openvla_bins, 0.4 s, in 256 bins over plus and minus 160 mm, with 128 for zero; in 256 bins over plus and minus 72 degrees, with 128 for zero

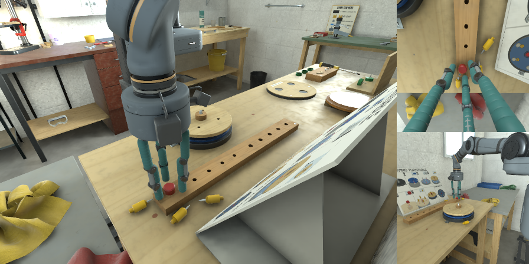R -59 104 419, 2 84 54, 99 6 -14, 39. Base. Camera 1213, -3 -84 -54

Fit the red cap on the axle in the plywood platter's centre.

128 130 129 128 127 128 26 128 128 128
